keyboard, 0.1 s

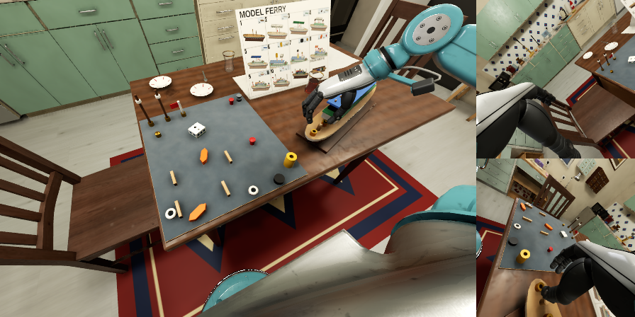R 223 306 352, 1 100 0, -98 0 18, 37, tips 15 22 124, 24 74 125, 6 74 125. L -464 39 15, 0 100 0, 43 0 -90, 96, tips 15 12 123, 21 -106 124, 4 -106 125. Base. Head -26 54. Camera 439, 0 81 58, 100 0 0

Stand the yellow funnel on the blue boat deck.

R> a15 f7 s15 q4 z4
